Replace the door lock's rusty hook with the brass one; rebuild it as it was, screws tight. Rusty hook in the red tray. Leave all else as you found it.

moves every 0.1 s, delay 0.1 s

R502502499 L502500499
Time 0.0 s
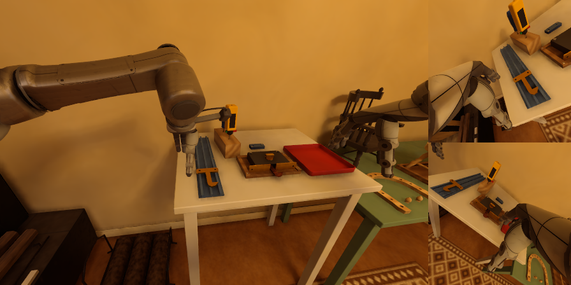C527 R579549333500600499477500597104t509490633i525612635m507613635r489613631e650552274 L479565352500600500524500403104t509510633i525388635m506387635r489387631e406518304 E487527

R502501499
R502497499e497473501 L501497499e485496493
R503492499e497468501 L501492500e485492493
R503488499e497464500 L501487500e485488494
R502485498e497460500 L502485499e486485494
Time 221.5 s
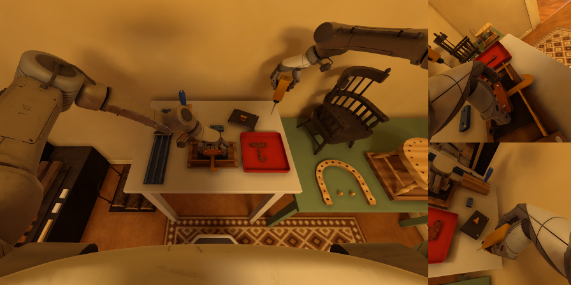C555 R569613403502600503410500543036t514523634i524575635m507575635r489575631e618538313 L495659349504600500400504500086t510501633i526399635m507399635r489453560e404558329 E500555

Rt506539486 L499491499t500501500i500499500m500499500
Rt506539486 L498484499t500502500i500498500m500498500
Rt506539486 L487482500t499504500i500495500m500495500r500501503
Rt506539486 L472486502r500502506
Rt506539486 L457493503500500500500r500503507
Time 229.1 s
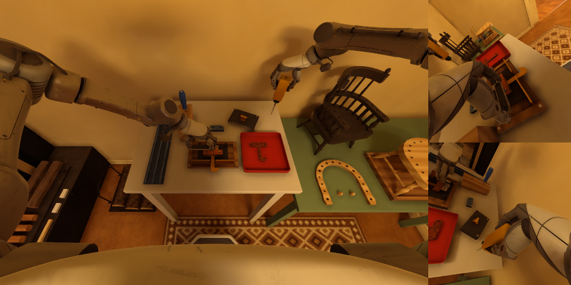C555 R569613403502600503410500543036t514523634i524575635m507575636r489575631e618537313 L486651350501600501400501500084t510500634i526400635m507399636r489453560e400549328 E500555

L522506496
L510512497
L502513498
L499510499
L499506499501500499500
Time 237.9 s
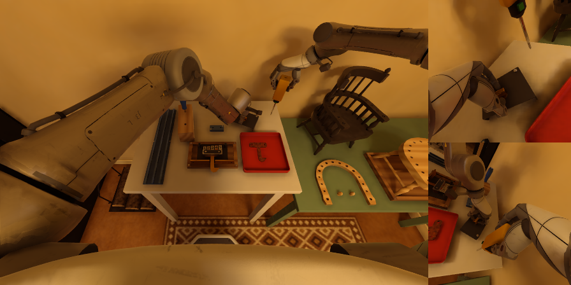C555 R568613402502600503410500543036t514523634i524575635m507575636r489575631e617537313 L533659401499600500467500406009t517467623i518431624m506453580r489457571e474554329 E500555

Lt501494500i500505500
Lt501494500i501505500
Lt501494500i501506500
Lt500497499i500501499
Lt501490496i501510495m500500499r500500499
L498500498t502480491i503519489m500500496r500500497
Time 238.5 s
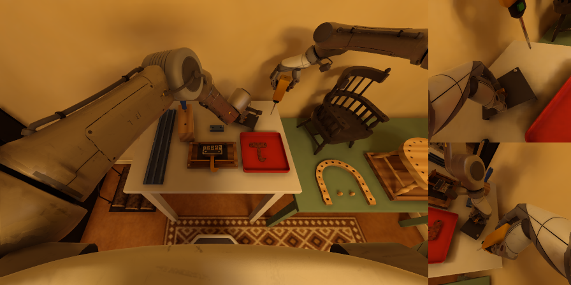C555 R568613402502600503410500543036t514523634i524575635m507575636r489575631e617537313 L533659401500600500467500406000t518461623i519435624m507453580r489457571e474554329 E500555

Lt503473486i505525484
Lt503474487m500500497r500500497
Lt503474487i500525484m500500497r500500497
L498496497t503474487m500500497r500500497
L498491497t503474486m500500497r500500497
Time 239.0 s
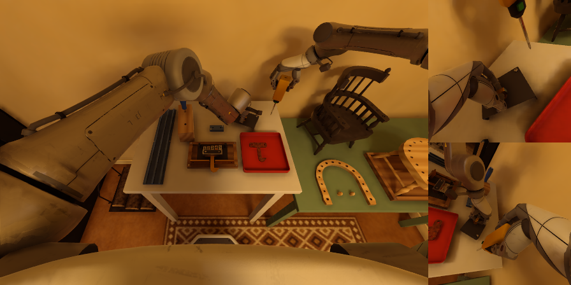C555 R568613402502600503410500543036t514523634i524575635m507575636r489575631e617537313 L533660400500600500467500406000t518459622i520437624m507453575r489456567e474554329 E500555

L498482498t504474486m500500497r500499497e493482503
Rt509540485m500487495r499494499 L497474498t504473486m500500497r500499497e485480507
L491471490500498500500t504473486m500500497r500499497e474475510
Re497499502 L481476476500495500500t504473486m500500497e460477512
L473485463501492499500t504473486m500499498r500499498e448487513
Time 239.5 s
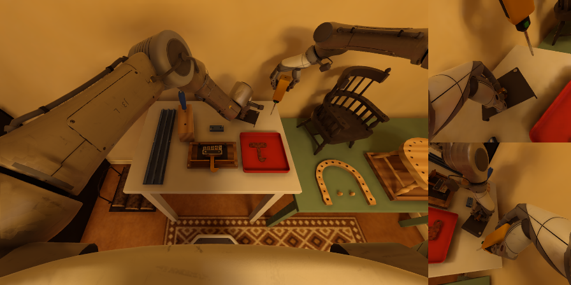C555 R568613402502600503410500543036t514523634i524575635m507575635r488575631e617537312 L531649398499600500469500405000t518459622i519437624m507453570r489455562e462544333 E500555

L468492457501490499500t504473486m500499498e448493510
Re497500502 L467497454501490499500t504473486r499498499e460494506
L467500453500490500500t504473486e468490503
L467500453500489500500t504473486e475488501
L467500454500489500500t504473486e479492500
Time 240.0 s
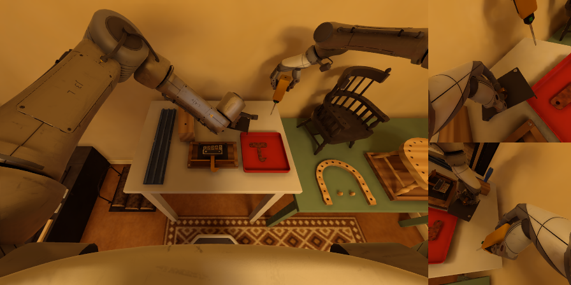C555 R568613402502600503410500543036t514523634i525575635m507575635r488575631e618538313 L516646377500600502486502401000t518459622i519437624m507452568r489453560e441543336 E500555

L466501454500489500500t504473486e479492500
Re496496503 L465499454501490500500t504473486e481493500
L466500455501490501500t504473486
Re497501502 L469502458500491501500t504473486e479509499
L477502468500492501500t504473486e479514499
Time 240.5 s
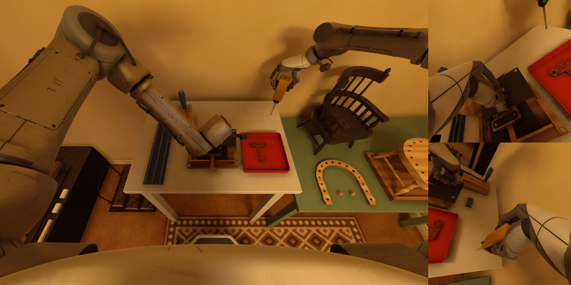C555 R568613402502600503410500543036t514523634i525575635m507575635r488575631e618537313 L500645354500600505504505400000t518459622i519437624m507452568r488453560e430543336 E500555

L484507478500495500500t504473486e486513499
L491507488500497500500t504473486
Lt504473486
Lt504473486
Lt504473486
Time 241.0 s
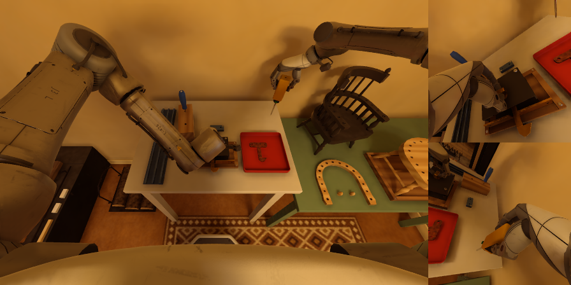C555 R568613403502600503410500543036t514523634i525575635m507575635r488575631e618537313 L494647347500600504511504401000t518459622i519437624m507452568r488453560e427549336 E500555

Lt504473486
Lt504473486
Lt504473486
Lt504473486
Lt504473486
Lt504473486
Lt504473486
Lt504473486
Lt504473486
L500500499t504473486
L500501500t504473486
Lt504473486
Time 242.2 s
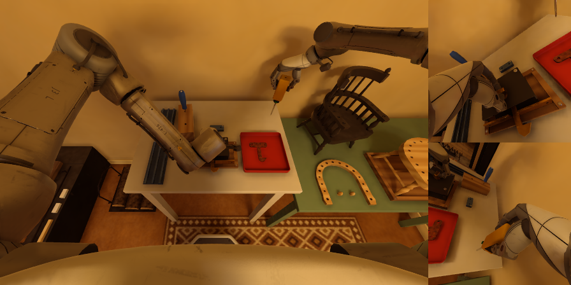C555 R568613403502600503410500543036t514523634i525575635m507575635r488575631e617537313 L494647347500600504511504401000t518459622i519437624m507452568r488453560e427549336 E500555

Lt504473486
Lt504473486
Lt504473486
L499500498500501500500t504473486
Rm499487495r501493498 L498502499500502500500t504473486
L498506499500502500500t504473486
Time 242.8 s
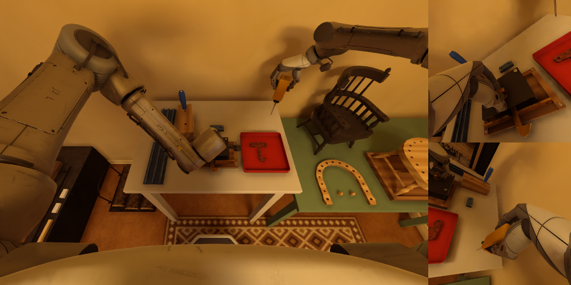C555 R568613403502600503410500543036t514523634i525575635m507575635r488575631e617537313 L494648347500600504510504401000t518459622i519437624m507452568r488453560e427549336 E500555

L498510499t504473486
L499511499501501500500t504473486
L499510499t504473486
L499507499t504473486
L499503499t504473486
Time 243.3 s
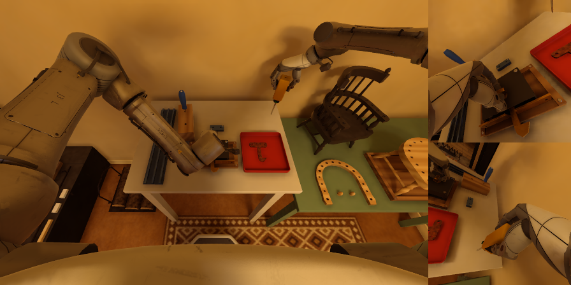C555 R568613403502600503410500543036t514523634i524575635m507575635r489575631e617537313 L494653347500600504508504400000t518459622i519437624m507452568r488453560e427554335 E500555

L499500499t504473486
Lt504473486
L499500499
hold
hold
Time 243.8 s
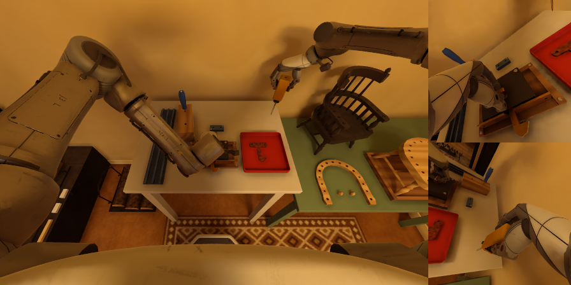C555 R568613403502600503410500543036t514523634i524575635m507575635r489575631e617537313 L494653347500600504508504400000t518459622i519437624m507452568r488453560e427554335 E500555

hold
hold
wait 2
L499500499e502491501
Rt509540486i498477493r500494498
hold
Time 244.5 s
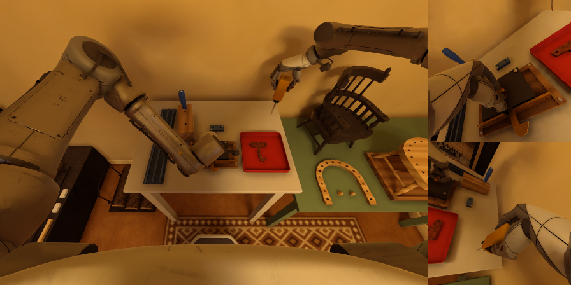C555 R568613403502600503410500543036t514523634i524575635m507575635r489575631e618537313 L494653347500600504508504400000t518459622i519437624m507452568r488453560e427553336 E500555

Rt509540486
Rt509540485
hold
Rt509540485r500495499
Rt509540485
Rt509540485
Rt509540485
Rt509540485
Rt509540485 L499500499e494500499
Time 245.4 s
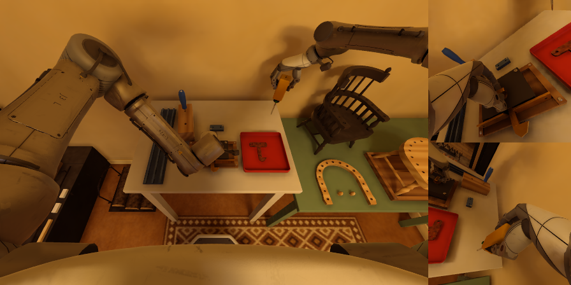C555 R568612403502600503410500543036t514523634i525575636m507575635r489575631e617537313 L494653347500600504508504400000t518459622i519437624m507452568r488453560e427553336 E500555

Rt509540485 L499501499e493503499
Rt509540485 L499501499e492506498
Rt509540485 L498502498e492506498
Rt509540485 L499500498
Rt509540485
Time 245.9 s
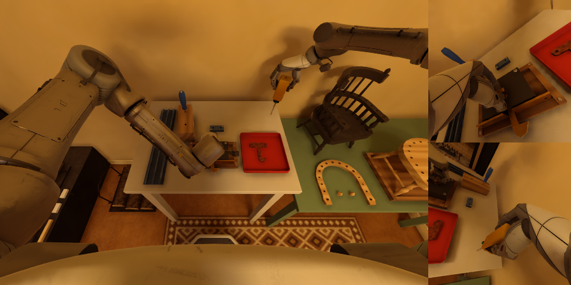C555 R568613402502600503410500543036t514523634i525575636m507575635r489575631e617537313 L494655347500600504508504400000t518459622i519437624m507452568r488453560e424559335 E500555

Rt509540485 L500501498
Rt509540485 L500503499
Rt509540485
Rt509540485
Rt509540485
Rt509540485
Rt509540485
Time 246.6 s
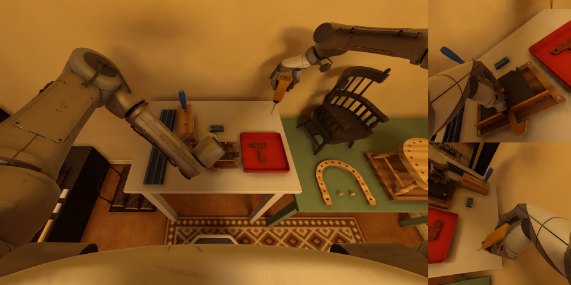C555 R568613403502600503410500543036t514523634i525575636m507575635r489575631e617537313 L495656347500600504508504400000t518459622i519437624m507452568r488453560e425560335 E500555

Rt509540485
Rt509540485 L499502498500500500500t504479491i504519489
Rt509540485 L499501498t501493497i501507497
R498498498t509540485 L499500499t500501500i501500500
R492497494500503500500t510540485 L499498499i501499500
R484495490500506500500t510540485 L498496498t500501500
R473493484501510499500t510540485 L498488498i500499500
R465491479501513499500t510540485 L497481498500501500500t500502499i500498499e495477502
R460490476501515500500t510540485 L491475498500504500500t499507500i499494499m500501504r500501503e488468501
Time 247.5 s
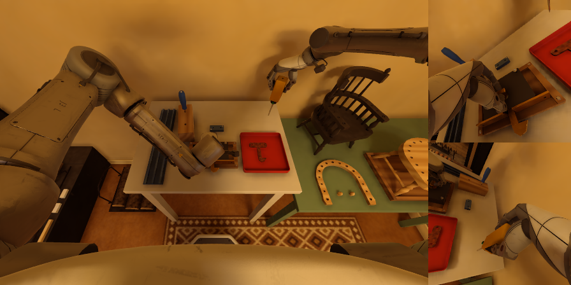C555 R561612398503600503415501552036t514523634i525575636m507575635r489575631e618529311 L494652347500600504508504400002t518461622i519435624m507452568r488453560e423556335 E500555

R458490474500516500500t510540485 L484473498499509500500t498510500i498491500m500501506r501503507
R455489473500517500500t510540485e490478502 L476477498499514500500t498512500i498490500m500500506r501503507
R453490472500518500500t510540485e497497502 L469485498499517500500t498512500i498490500m500500507r500502507
R454492471500518500500t510540485e498509505 L467489499499518500500t499509500i499492500m500500506
R456492471500517501500t510540485e492508509 L468490501498519500500i499496500m500501505r500500503
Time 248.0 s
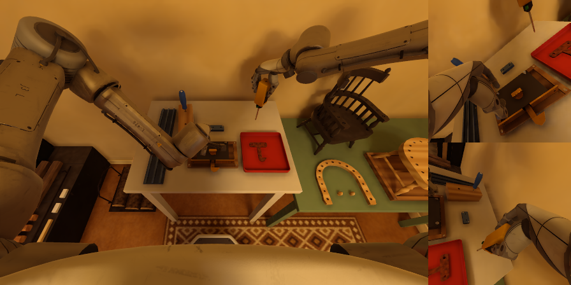C555 R540606385505600502434501575036t514523634i525575636m507575635r489575631e615522312 L484641346500600503486503401023t515476622i517421624m507453576r489457569e406542331 E500555

R457494470501517501500t510540485i497477492e486507513 L468490503498519500500
R458497468501517501500t510540485e481504516 L468490504499519500500t500501500e453477474
R459500465500516500500t510540485 L468491502499519500500e453484471
R460501464500516500500t510540485r500494499 L467492500499519500500e458483470
R465503467500514500500t510540486 L469494499499519500500e466482472
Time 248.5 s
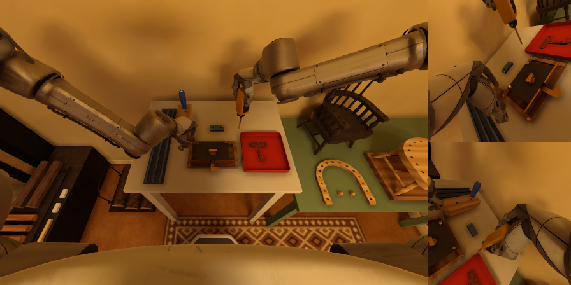C555 R518604369505600502459500591036t514523634i523575635m507575635r489575631e606527320 L468635348500600501453501411027t515479622i516419624m507453580r489456571e383534318 E500555

R470504471500512500500t510540486 L472495499499518500500e471481474
R481508480499508500500t510540486 L474497502499518500500e479483478
R491511489499504500500t510540486 L476497505500519500500e483482481
R498509496t509540486m499488496 L476498507500519500500e489483485
Rt509540485 L477498508500519500500
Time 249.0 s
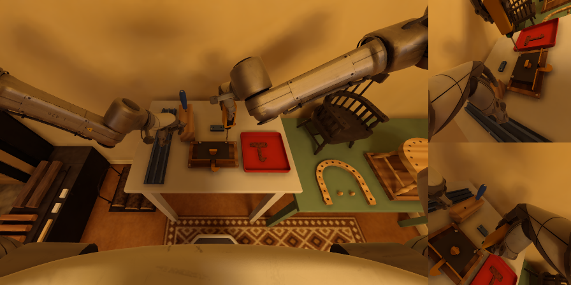C555 R508607359505600501474500596036t514523634i523575635m507575635r489575631e597530326 L455633349500600500429500430027t515480622i516419624m507453580r489456571e373529309 E500555

R501500498500500500500t509540485 L477498508499519500500
R501500498t509540486r501494498 L476498508499519500500
Rt509540486 L476498508500519500500
Rt509540486 L476498508500518500500
Rt509540485r500495499 L478498507499517500500
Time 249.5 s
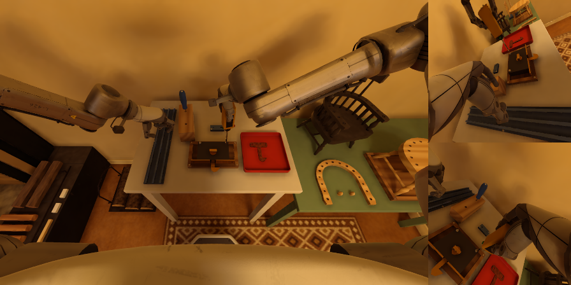C555 R507609359505600501474501597036t514523634i523575635m506575635r489575631e597531327 L441631354500600501408500461027t515480622i516419624m507453580r489456571e368525303 E500555

L481498507499516500500
L486498505500512500500e501500501
L491499503500508500500e500501500
L495500500e501500501
Le503496502
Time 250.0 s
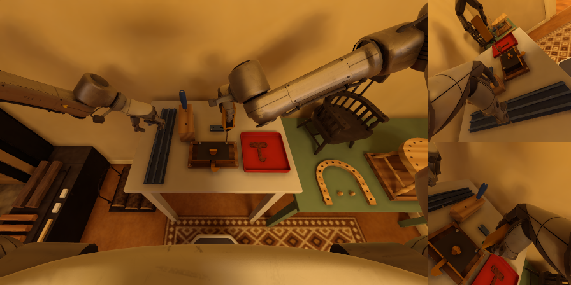C555 R507608359505600500474501596036t514523634i523575635m506575635r489575631e597530326 L433630357501600500402501482027t515480622i516419624m507453580r489456571e368526303 E500555

hold
hold
hold
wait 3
R502500499 L502500499
R503500499 L503500499
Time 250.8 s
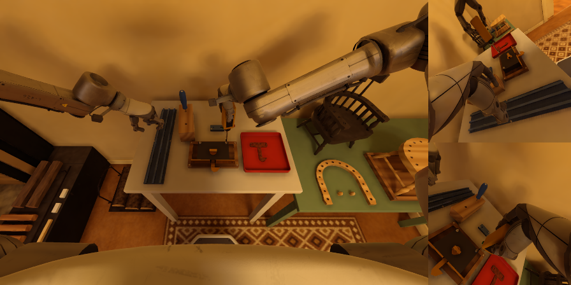C555 R507608359505600500474501596036t514523634i523575635m506575635r489575631e597530327 L433630357501600500402501482027t515480622i516419624m507453580r489456571e368526303 E500555

R503500499
hold
hold
hold
R501502499
R500504500
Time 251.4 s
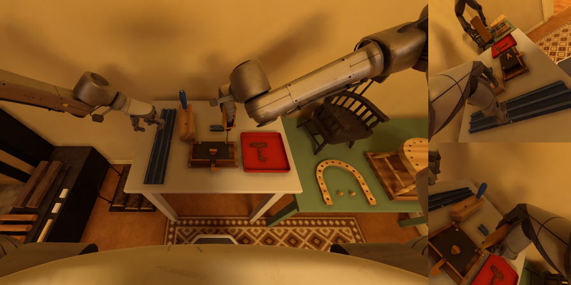C555 R508609359505600500474501596036t514523634i523575635m506575635r489575631e597530326 L433630357501600500402501482027t515480622i516419624m507453580r489456571e368526303 E500555

R500504500
R500504499
R501505498
R501507498
R501507499
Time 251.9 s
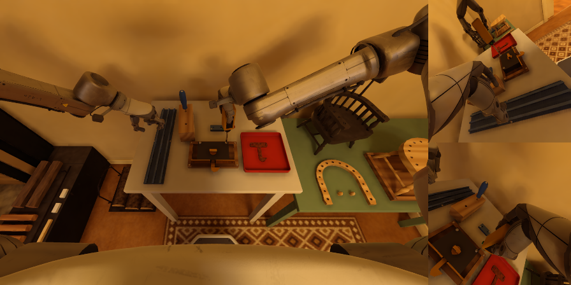C555 R508611359505600501474501596036t514523634i523575635m506575635r489575631e597533327 L433630357501600500402501482027t515480622i516419624m507453580r489456571e368526303 E500555

R501507499t507540486i500478493
hold
Rt507540486
R502507499t507540486i498478493m500488496
Rt507540486
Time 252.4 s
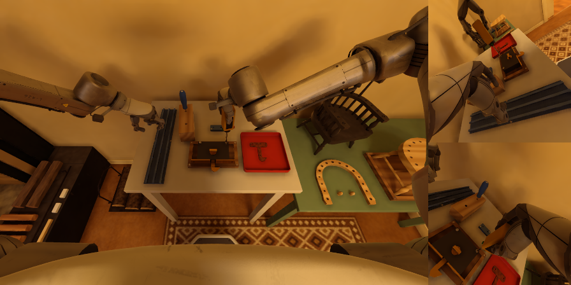C555 R507612360505600501474500596036t514523634i525575635m506575635r489575631e597534328 L433630357501600500402501482027t515480622i516419624m507453580r489456571e369526304 E500555

Rt507540486
Rt507540486
Rt507540486
Rt507540486
Rt506540486
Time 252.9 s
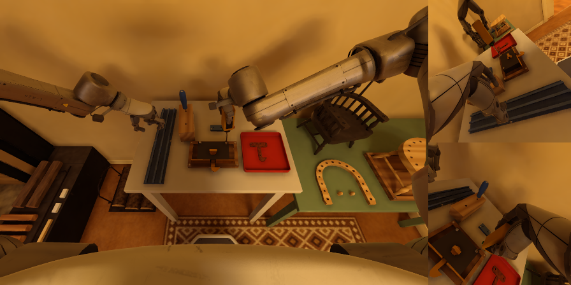C555 R507612360505600501474500596036t514523634i525575636m506575635r489575631e597534328 L433630357501600500402501482027t515480622i516419624m507453580r489456571e368526304 E500555

Rt506540486
Rt506540486
Rt506540486
R502506498t506540486
Rt506540486
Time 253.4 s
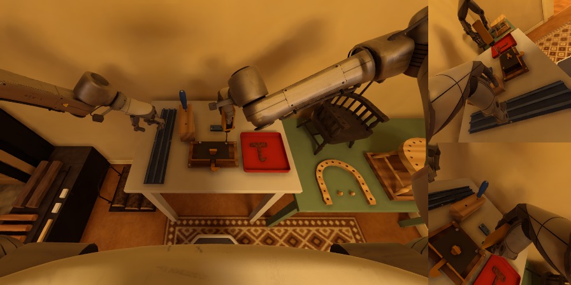C555 R507612360505600501474500596036t514523634i525575636m506575635r489575631e597534328 L433630357501600500402501482027t515480622i516419624m507453580r489456571e368526304 E500555

R502507498t506540486
Rt506540486
Rt506540486
Rt506540486
Rt506540486
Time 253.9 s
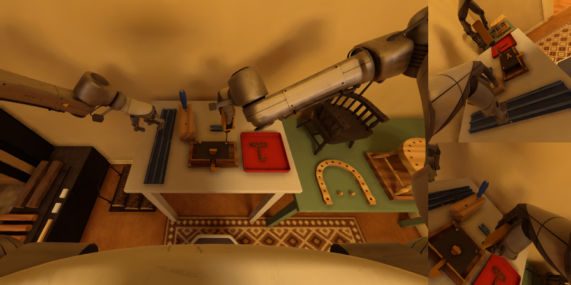C555 R507612360505600501474500596036t514523634i525575636m506575635r489575631e597534328 L433630357501600500402501482027t515480622i516419624m507453580r489456571e368526304 E500555

R502507498t506540486
Rt506540486
Rt506540486
R503507498t506540486
Rt506540486
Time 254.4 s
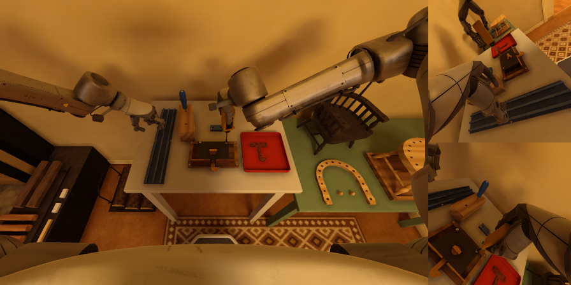C555 R507613360505600501474500596036t514523634i525575636m506575635r489575631e596534328 L433630357501600500402501482027t515480622i516419624m507453580r489456571e369526304 E500555

R502507498t506540486
Rt506540486
Rt506540486
Rt506540486
Rt506540486
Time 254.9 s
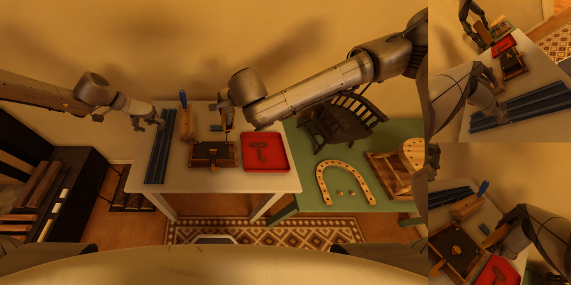C555 R507613360505600501474500596036t514523634i525575635m506575635r489575631e597535328 L433630357501600500402501482027t515480622i516419624m507453580r489456571e368526304 E500555

R503507498t506540486
Rt506540486
Rt506540486
Rt506540486
Rt506539486
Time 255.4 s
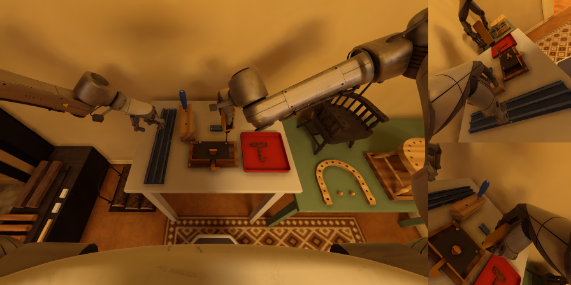C555 R507613360505600501473500596036t514523634i525575635m507576635r489576631e597535328 L433630357501600500402501482027t515480622i516419624m507453580r489456571e369526304 E500555

Rt506539486
R502507497t506539486r500493498
Rt506539486
Rt506539486
R502508498t506539486
Rt506540486
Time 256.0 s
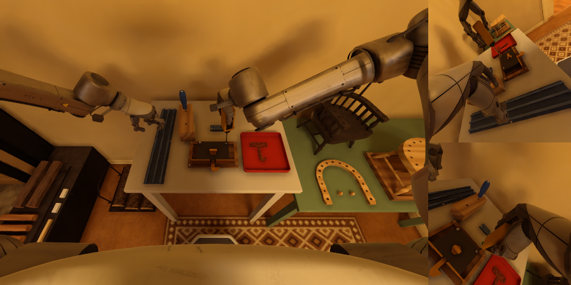C555 R507613360505600501472500596036t514523634i525574635m507576635r489576631e597535328 L433630357501600500402501482027t515480622i516419624m507453580r489456571e368526304 E500555

Rt507540486
R503507499t507540486
Rt507540486
Rt507540486
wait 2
R502506498500499500500
R503504498500496500500
R503503497500494500500
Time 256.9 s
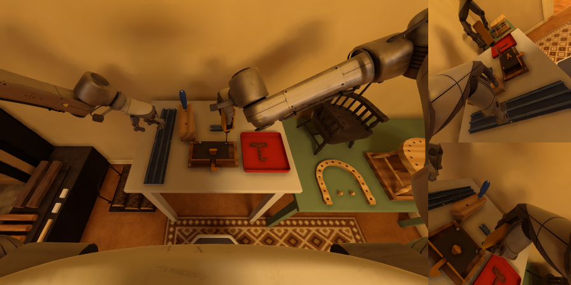C555 R507613360505600501470500595036t514523634i525575635m507576635r489576631e598535327 L433630357501600500402501482027t515480622i516419624m507453580r489456571e369526304 E500555

R503500497500493500500
R502494497
R500487498
R488484499500501500500
R474486499499504500500e474482510
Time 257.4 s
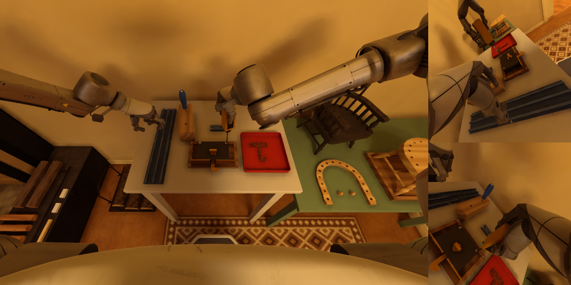C555 R507610359505600501463501593036t514523634i525575635m506575635r489575631e599533325 L433630357501600500402501482027t515480622i516419624m507453580r489456571e368526303 E500555

R458491500499506500500e455487517
R449496501499507499500e445491519
R448498501500507499500e444495517
R454499500500506500500e450497512 L501501499
R470504499500504501500e468501507
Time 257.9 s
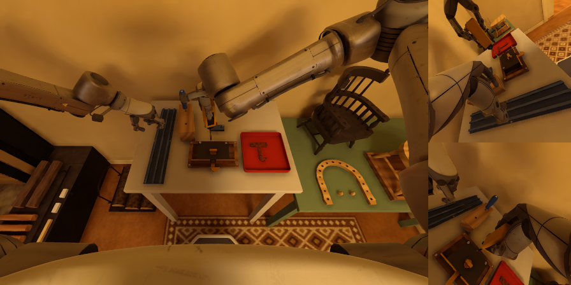C555 R485607359506600499473503596036t514523634i525575636m506575635r489575631e573530334 L433630357501600500402501482027t515480622i516419624m507453580r489456571e369526303 E500555

R486509498500503501500e481502503
R497507499e493501501
R501503499501500500500
hold
hold
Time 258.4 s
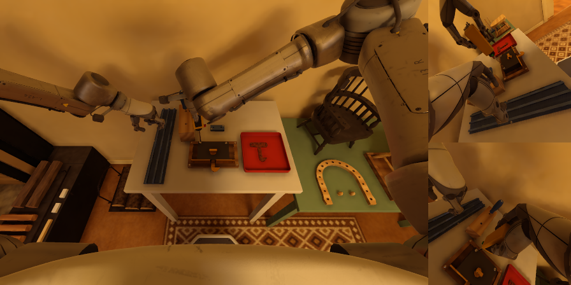C555 R478609359505600499476503597036t514523634i525575636m506575635r489575631e567532335 L433630357501600500402501482027t515480622i516419624m507453580r489456571e368526303 E500555

hold
hold
hold
hold
hold
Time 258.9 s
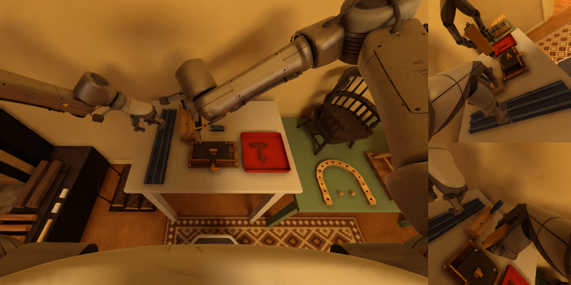C555 R478609359505600499476502597036t514523634i525575636m506575635r489575631e568532335 L433630357501600500402501482027t515480622i516419624m507453580r489456571e369526303 E500555

R500501499
R498504500
R498506500
R499507499
R501507499t507540485i498477492m500488496
R501507499
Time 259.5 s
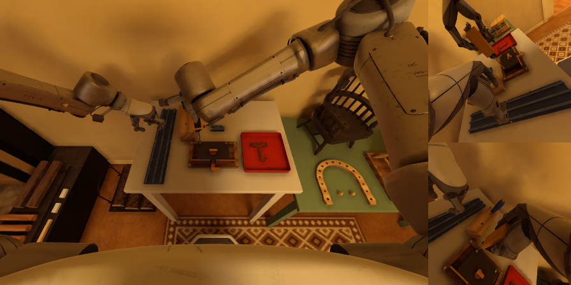C555 R477612360505600499476502597036t514523634i525575635m506575635r489575631e567534336 L433630357501600500402501482027t515480622i516419624m507453580r489456571e369526303 E500555

R502508498
hold
R502507499
R502506500
hold
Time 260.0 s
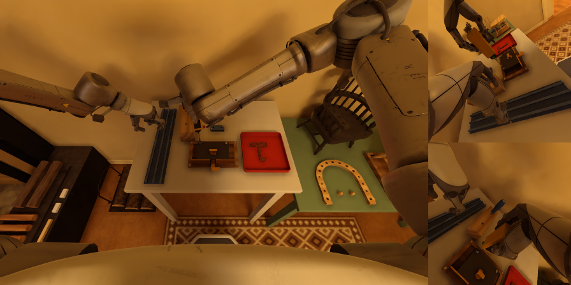C555 R477612360505600499476502597036t514523634i525575635m507575635r489575631e566535337 L433630357501600500402501482027t515480622i516419624m507453580r489456571e369526304 E500555

hold
hold
hold
hold
hold
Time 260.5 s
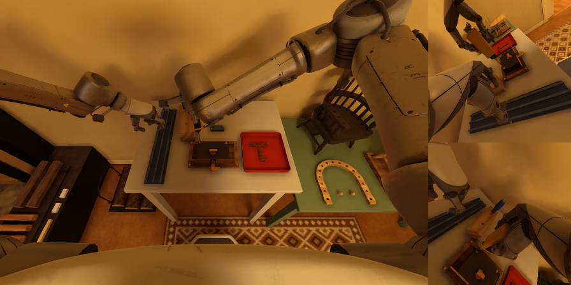C555 R477612360505600499476502597036t514523634i525575635m507575635r489575631e566535336 L433630357501600500402501482027t515480622i516419624m507453580r489456571e369526304 E500555

hold
hold
R502506498
hold
hold
